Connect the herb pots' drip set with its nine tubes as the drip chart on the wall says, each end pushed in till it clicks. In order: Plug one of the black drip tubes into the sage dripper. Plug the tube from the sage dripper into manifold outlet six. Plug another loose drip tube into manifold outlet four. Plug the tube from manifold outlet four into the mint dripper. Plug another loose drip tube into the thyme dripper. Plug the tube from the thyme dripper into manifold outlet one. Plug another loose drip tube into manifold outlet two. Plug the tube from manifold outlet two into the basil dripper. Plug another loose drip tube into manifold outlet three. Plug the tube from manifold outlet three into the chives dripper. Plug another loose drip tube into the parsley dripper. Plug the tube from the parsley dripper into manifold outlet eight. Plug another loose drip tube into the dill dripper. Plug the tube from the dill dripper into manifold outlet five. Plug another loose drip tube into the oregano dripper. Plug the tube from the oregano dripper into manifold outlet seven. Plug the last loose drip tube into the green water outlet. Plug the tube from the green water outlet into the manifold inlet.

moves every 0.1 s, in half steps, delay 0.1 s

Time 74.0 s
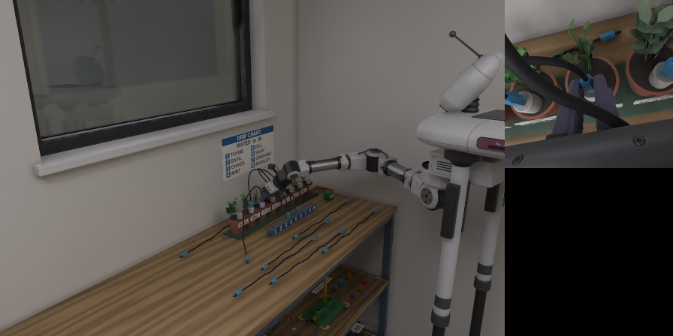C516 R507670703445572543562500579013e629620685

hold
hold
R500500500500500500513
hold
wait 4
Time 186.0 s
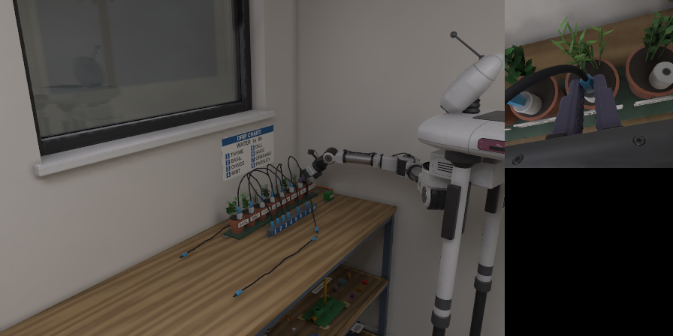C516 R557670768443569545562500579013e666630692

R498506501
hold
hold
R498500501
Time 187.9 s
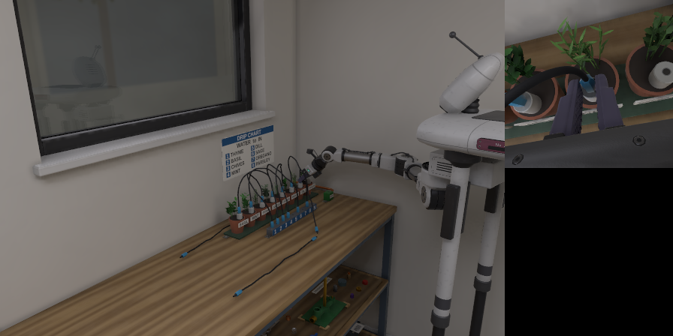C516 R557670768445571543562500579022e665629692

hold
R507498496
R516492487
R533486473
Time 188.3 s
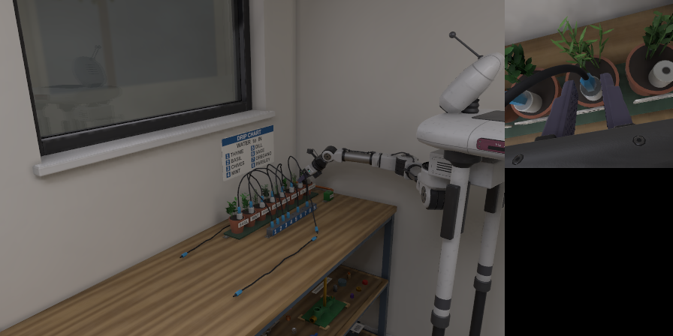C516 R558670767445571543562500579026e665629692

R550484459500500500503
R572484445e597486486
R585486433e608478478
R593490423499500498500e614478469
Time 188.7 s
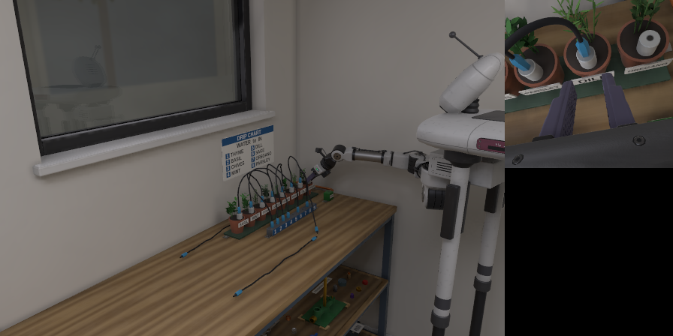C516 R569667759445571544562500578029e679627691

R591494420497502495500e602480466
R580494418492506491500e582476467
R567500417484512484500e554464473
R544500415478520478500e516450487
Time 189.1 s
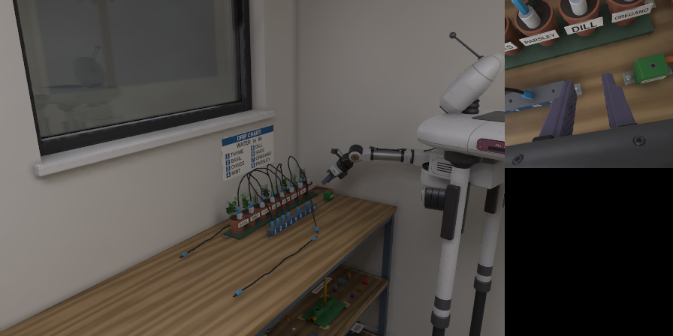C516 R588665740451576543566500576029e702621683

R523504415471526471500e477440501
R501508415464528468500e442442514
R483512417462530468500e418450521
R470514419458532470500e401466525
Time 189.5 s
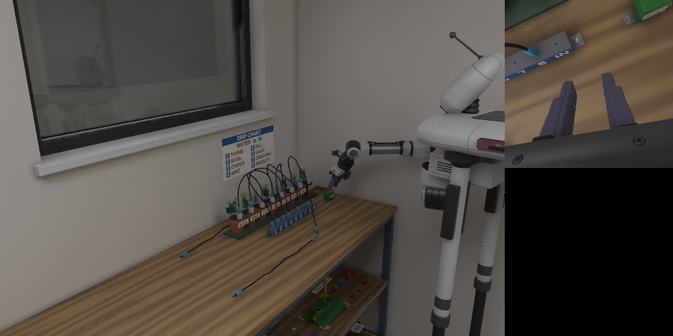C516 R591666726472590533577501564029e697612683

R458516420458532473500e396482524
R455516422457532476500e396496521
R452518421456532477500e401508518
R453520423455532480500e411518514
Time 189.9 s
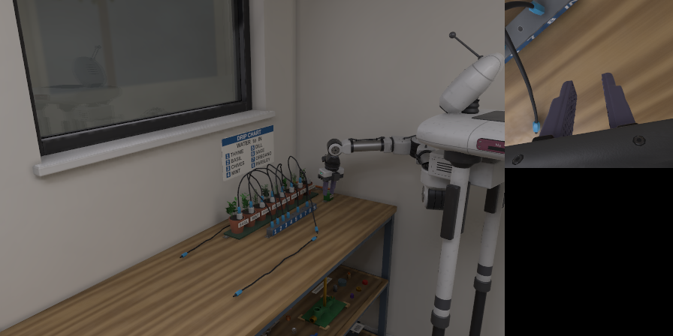C516 R583669710495599509589501545029e678608688

R453520423455530482500e418528511
R454520425454530485500e431538508
R454520425452532489500e444546506
R457526428451532492500e456556506
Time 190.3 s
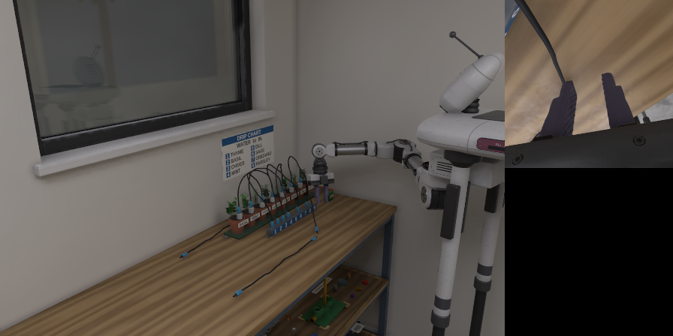C516 R574673694506597477597500524029e661613690

R463534433452530493500e472562504
R472540444456528496500e488564503
R481542457461526499500e498564504
R489536473469520501500e504556502
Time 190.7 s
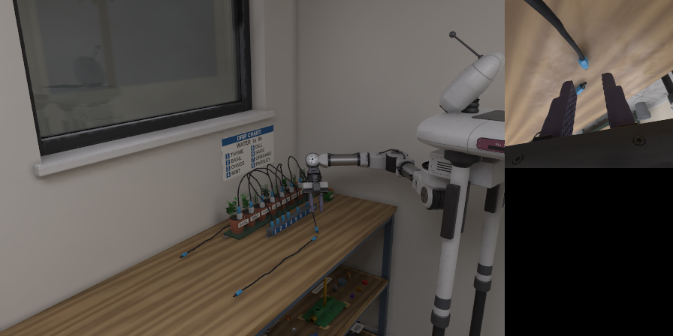C516 R567680681502585447600500503029e654624691

R496530483479514502500e510540501
R499520491488508501500
hold
hold
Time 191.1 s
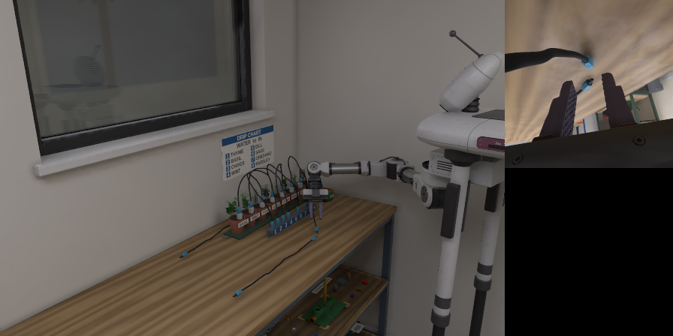C516 R566685678496577436600500494029e655633692

hold
R499502496509496499500
R501506490519494499500
R501514483529490500500
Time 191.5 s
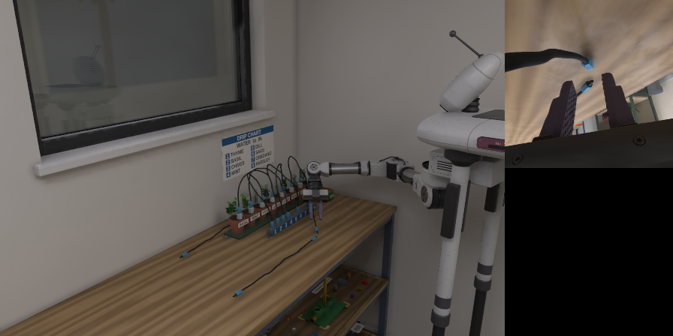C516 R566685678498579439600500496029e655633692

R500522478533490499500
R500532478526492499500
R499536481514496500500
R499530488506498501500
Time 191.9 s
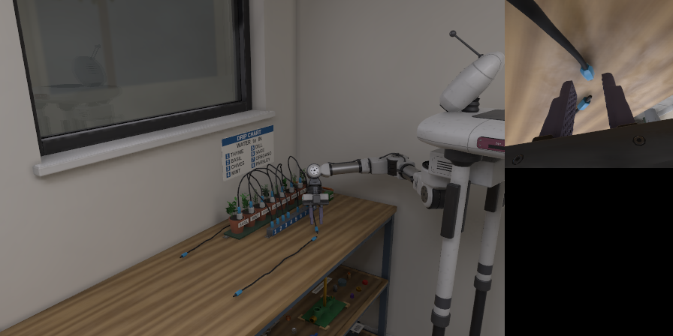C516 R566690673501589455600500502029e655628692

R500520493e498500501
hold
hold
hold
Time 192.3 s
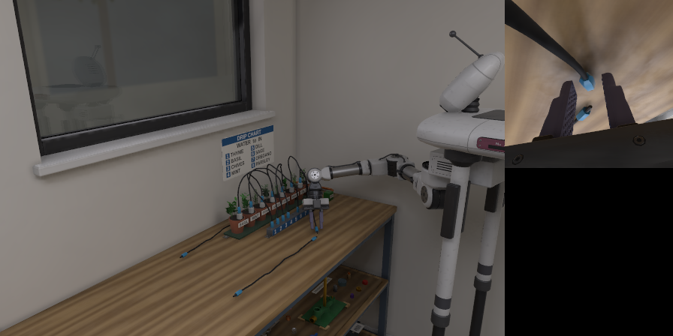C516 R566694672501590456600500502029e655629692

hold
R500502500
R500506500
R500508500
R498506501
R498504501
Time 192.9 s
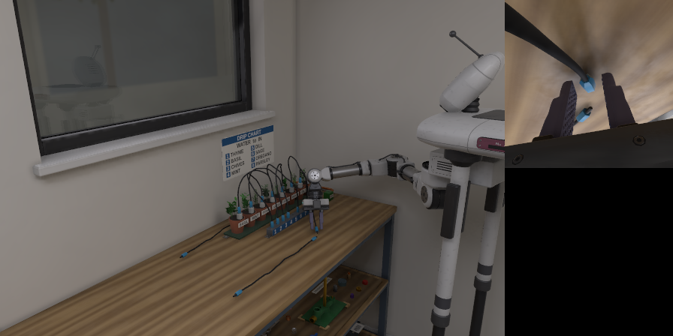C516 R566695672501590456600500502029e655629692

hold
hold
R500500500502500499471
hold
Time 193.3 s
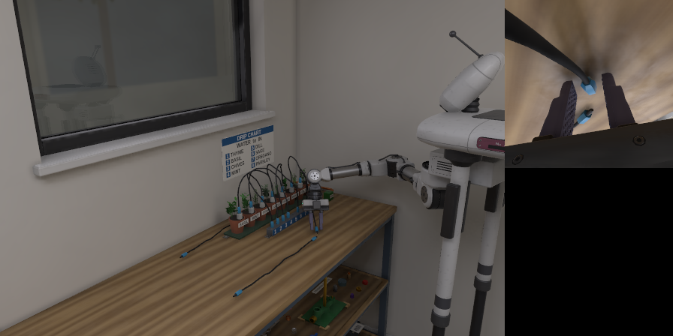C516 R566695672501590456600500502029e655630692

hold
hold
hold
hold
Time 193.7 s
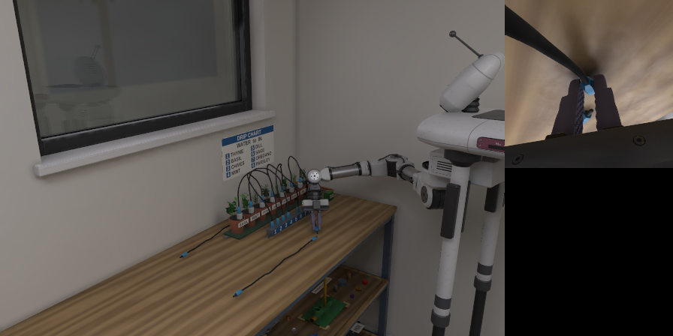C516 R566695672501590457600500502013e655629692

R500496500
R500482500
R500466500
R502456499
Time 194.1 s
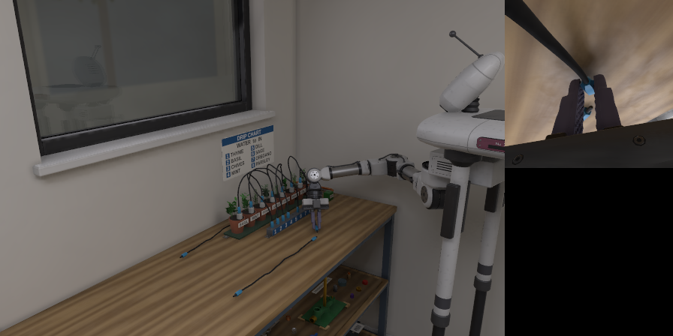C516 R566693672501590457600500502013e655629692

R502458499
R500474500
hold
R500498500
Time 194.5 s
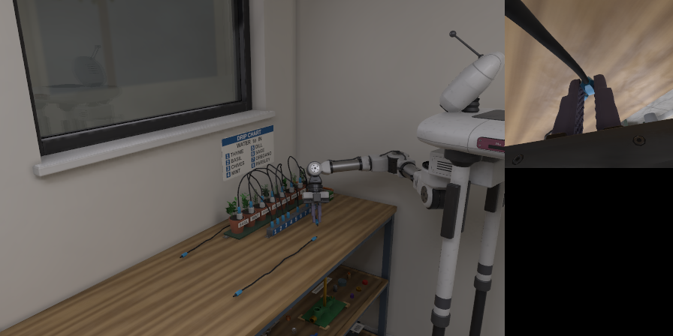C516 R566686672501590457600500502013e655626692

hold
hold
R498498501504498499500
R496494505510492501500
R494488509520486501500
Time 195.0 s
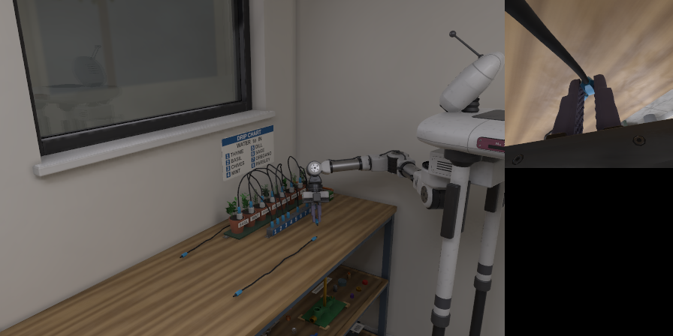C516 R566686673502591460600500504013e655624691

R493484512528480503500e484454494
R491480516537474504500
R491476518543468507500
R489472519545468511500
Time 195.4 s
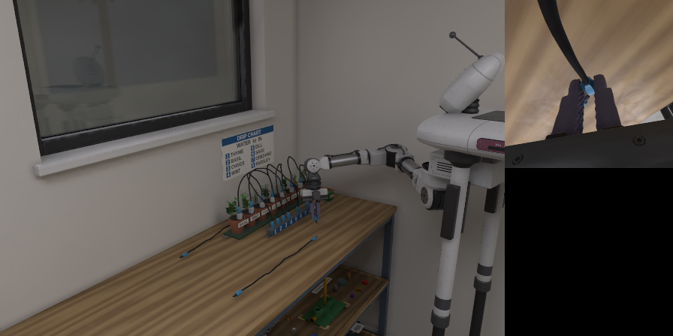C516 R564682676504598483598500522013e652615690

R489474519545466513500
R488478522544466516500
R487482523544466519500e519460492
R488488525541468521500e527466494
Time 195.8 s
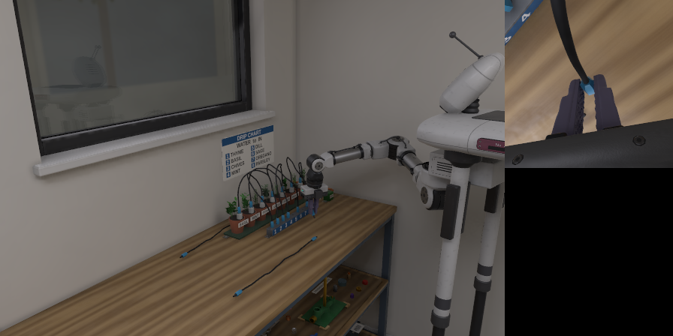C516 R562678680495599510591500541013e653608689

R487492528540468524500e533474495
R487498531539468527500
R487500531538466528500
R484502530533468528500
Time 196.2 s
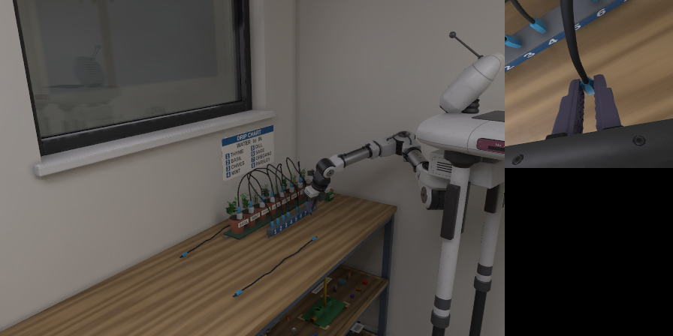C516 R559676685473590534579500561013e659603688

R482504531532470529500
R476506533527474525500e535524506
R468506536519480521500e518524505
R459508539512488514500
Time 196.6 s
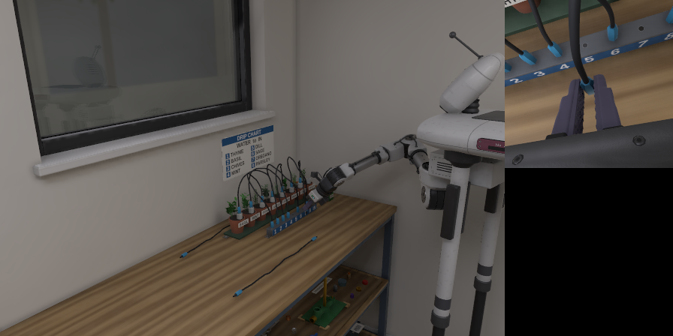C516 R554677692448574543564500577013e668608689

R454512543506494508500
R453514538
R459510532
R470506523e474502501
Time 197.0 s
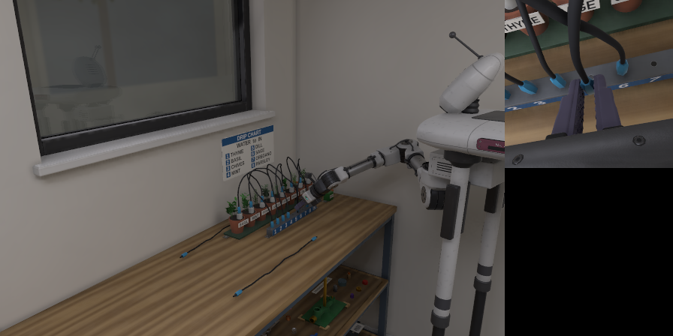C516 R545680700444571543562501578013e663613690

R481504515e483498499
R491502508
hold
hold
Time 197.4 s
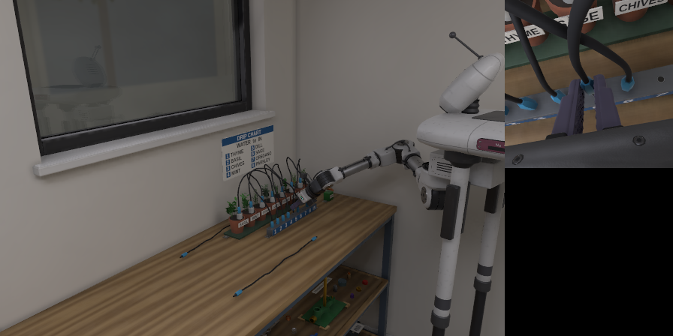C516 R542681702445571543562501578013e661613690

hold
R501504502503498501500
R499512503
R499520503
R498522501501500502500
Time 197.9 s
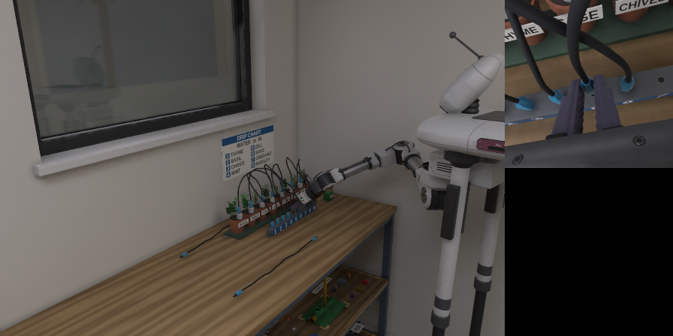C516 R542682702444570544561500579013e661614691

R500522500
R500522500
R501526502
R499528503
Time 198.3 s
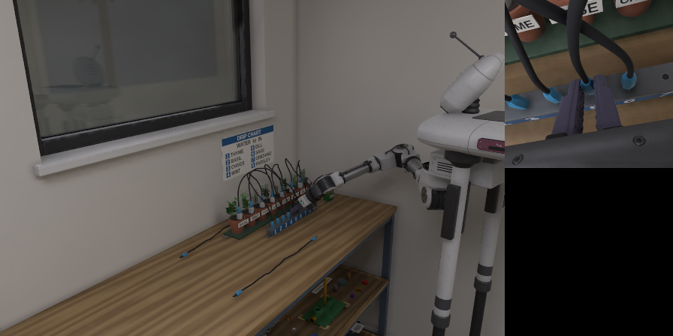C516 R542685702443569545561500579013e661618691

R499532503
R499536503
R499536503
R499534503
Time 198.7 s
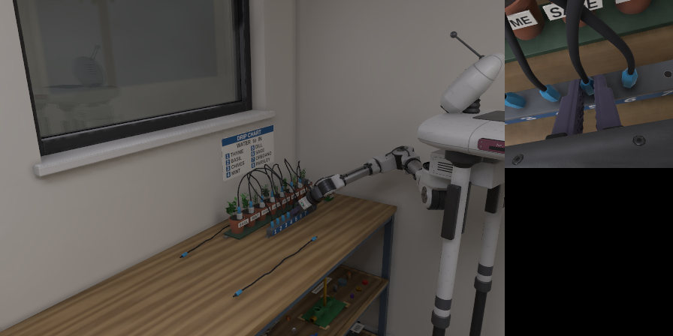C516 R542687702442568545561500579013e661620691

R499538503
R499542503
R499544503
R499546503
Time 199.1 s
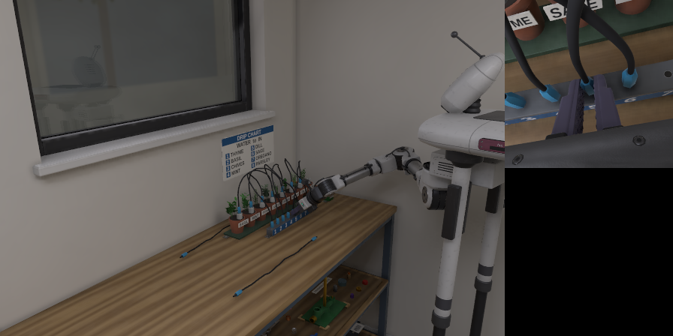C516 R542687702441567546561500579013e661621692

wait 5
R499544503
hold
hold
R499530503
R499514503
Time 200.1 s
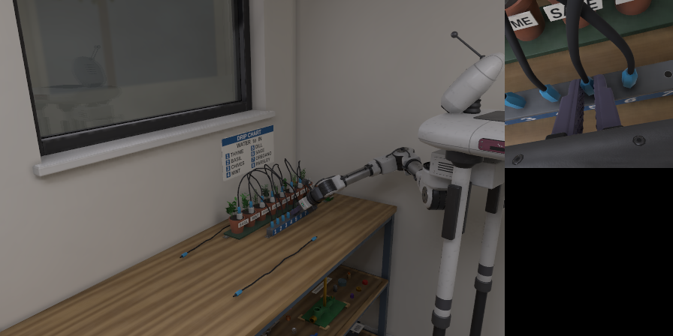C516 R542687702441567546561500579013e662622692

R499504503
R498496501
R498494501
hold
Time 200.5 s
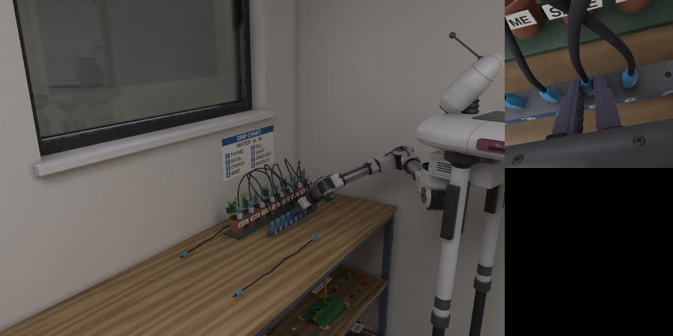C516 R542687702443570544562500579013e661620691

hold
R500500500
hold
hold
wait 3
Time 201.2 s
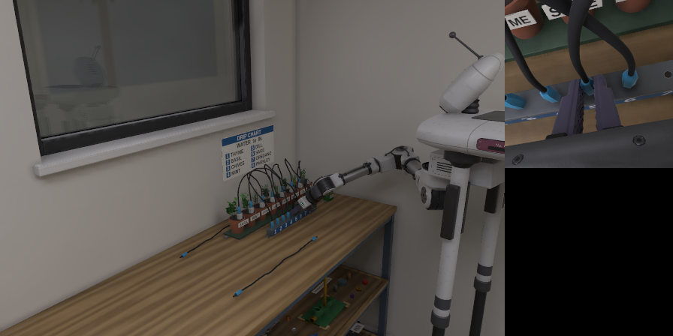C516 R542687702444570544562500579013e661620691

hold
hold
R500500500500500500513
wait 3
R502500499
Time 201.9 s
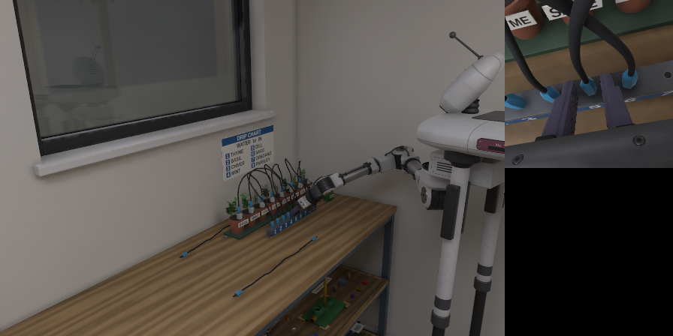C516 R542687702443570544562500579026e661620691

R510490493
R519478485
R529464476498496497500
R537454468496492493503
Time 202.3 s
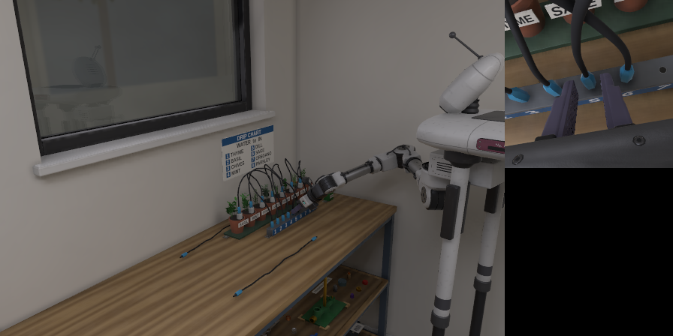C516 R545684700444570544561500579026e663618691

R538440460491484487500e538426484
R539430457488478482500e534422479
R533422459485472474500e529442483
R527418461483466468500e514466488
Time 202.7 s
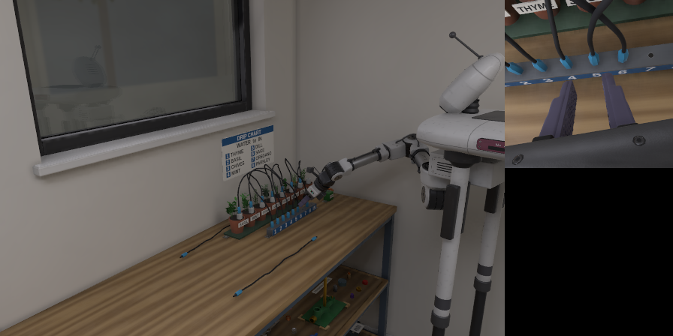C516 R552671693446578533552499586029e670606689

R521418459483462463500e496490498
R523424458484460462500e480492499
R529440454486458461500
R538458453489460459500
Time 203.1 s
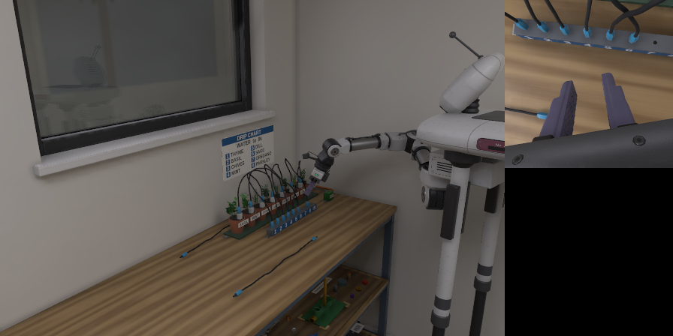C516 R558655685462592512527499596029e671602687

R549484451492460460500
R553504450496462462500e473514506
R552518456498466465500e478520507
R547522462500474471500
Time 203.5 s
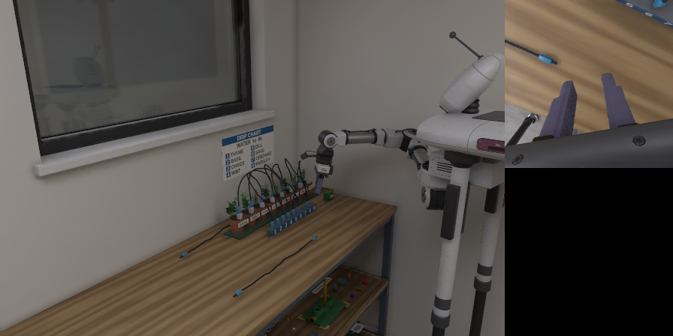C516 R567652675486599500500500600029e666600687

R534518472500482478500
R524510482500488486500
R512506492
R503504498501498497500
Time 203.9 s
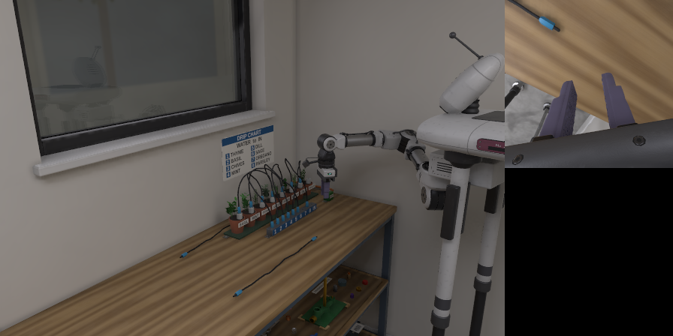C516 R574655670499600500488500599029e663601687

hold
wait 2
B501502500
B503509500
B507518500
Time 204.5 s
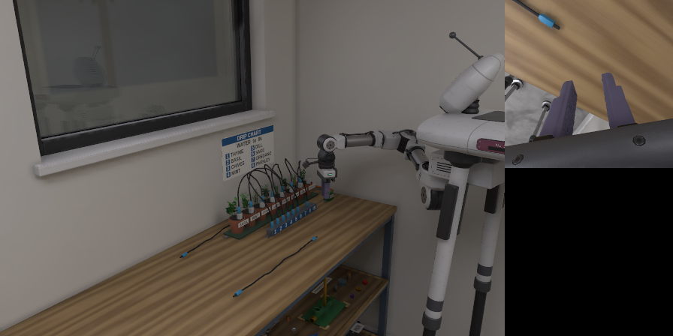C516 R574656670500600500488500599029e663601687

B511526500
B514533500
B515537500
B516540500
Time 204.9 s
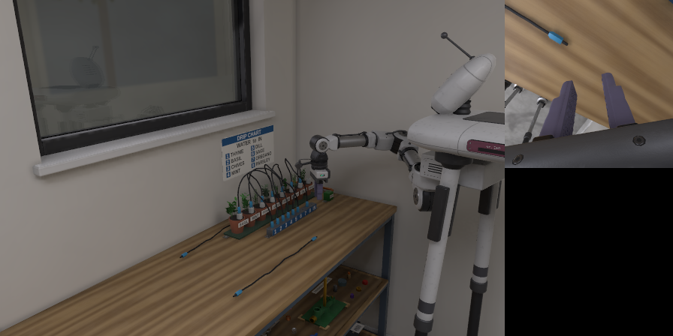C516 R564656667500600500488500599029e653601684

B516539500
B515537500
B513531500
B510525500
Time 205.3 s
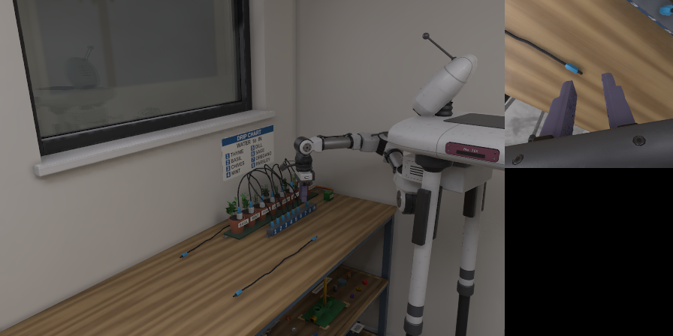C516 R546656661500600500488500599029e633601678

B507516500
B503508500
hold
hold
